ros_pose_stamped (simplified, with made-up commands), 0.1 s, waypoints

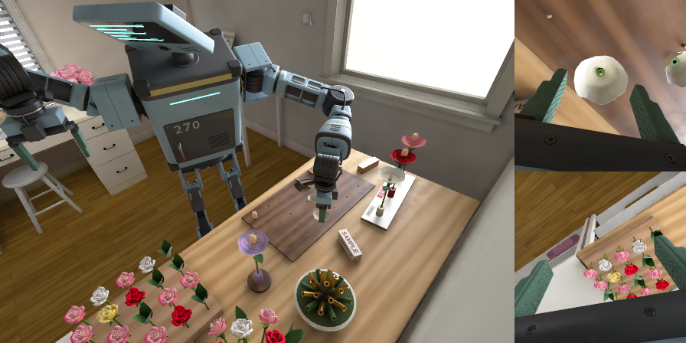R 320 -383 431, 0 0 -100, 0 100 0, 110. L 480 308 55, 0 0 -100, -84 54 0, 69. Base. Camera 1011 -84 780, -74 23 -63, 37 93 -9
right_pose: {position: {x: 0.3201, y: -0.3825, z: 0.4315}, orientation: {x: 0.000, y: -1.000, z: 0.000, w: 0.001}}
right_gripper: {position: 0.1100}
left_pose: {position: {x: 0.4800, y: 0.3081, z: 0.0545}, orientation: {x: 0.477, y: -0.879, z: 0.000, w: 0.000}}
left_gripper: {position: 0.0688}
base: {forward: 0.0000, left: 0.0000, turn_left: 0.000}

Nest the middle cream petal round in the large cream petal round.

right_pose: {position: {x: 0.3203, y: -0.3827, z: 0.4307}, orientation: {x: 0.000, y: -1.000, z: 0.000, w: 0.000}}
left_pose: {position: {x: 0.4800, y: 0.3081, z: 0.0405}, orientation: {x: 0.477, y: -0.879, z: 0.000, w: -0.004}}
base: {forward: 0.0000, left: -0.0004, turn_left: 0.000}
